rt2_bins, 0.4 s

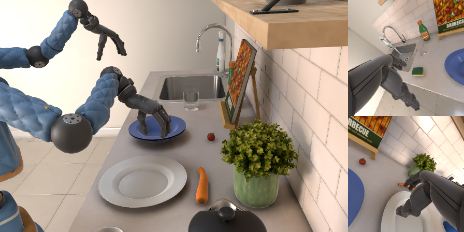R 488 -448 131, 6 -13 -99, 43 -89 15, 62, tips 17 8 124, 27 86 125, 6 86 125, -16 86 121. L 597 -30 310, 0 0 -100, -100 0 0, 96, tips 17 13 122, 29 -106 123, 6 -107 125, -18 -107 121. Camera -40 -1174 558, 59 70 -39, 75 -66 -6

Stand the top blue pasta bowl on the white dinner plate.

0 169 146 127 123 126 86 90 128 128 128 128 128 128 128 128 128 128 128 128 128 128 128 128 128 128 0 128 128 128 128 128 128 128 128 128 128 128 128
